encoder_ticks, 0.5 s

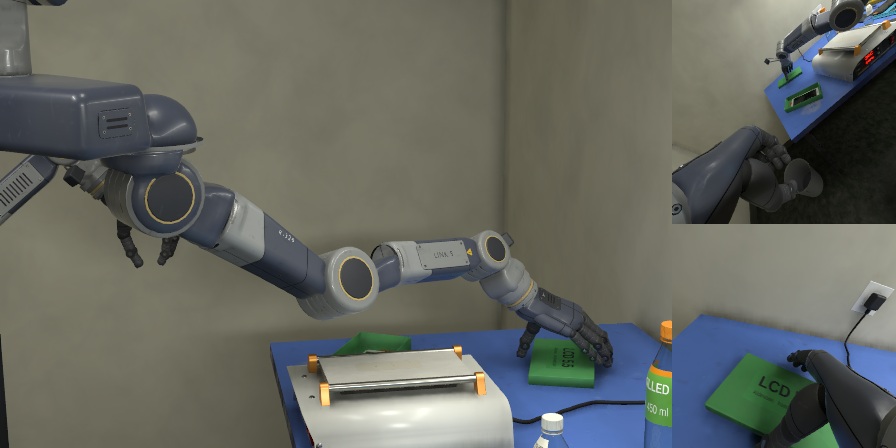R joints 22 62 -24 24 -8 -47 72, 743 -454 20, 34 8 -94, 41 -91 7, 96, tips 20 -19 120, 23 118 119, 4 120 123, -14 118 117, -30 107 100. L joints 64 49 -63 121 70 -87 -12, 410 155 165, 7 -8 -99, -63 77 -11, 24, tips 15 -27 124, 21 -66 125, 4 -66 125, -12 -66 121, -28 -69 109. Torso joints 507. Camera -873 -1229 611, 78 60 -21, 61 -80 -1
2300,2758,1774,2320,1958,1512,2867,96,20,-19,120,23,118,119,4,120,123,-14,118,117,-30,107,100,2780,2607,1328,3425,2850,1061,1916,24,15,-27,124,21,-66,125,4,-66,125,-12,-66,121,-28,-69,109,507

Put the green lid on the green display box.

2299,2757,1773,2313,1955,1520,2872,96,19,-11,123,22,107,123,4,107,127,-13,106,122,-28,104,102,2781,2606,1327,3425,2850,1061,1915,24,15,-27,124,21,-66,125,4,-65,125,-12,-66,121,-27,-69,109,507
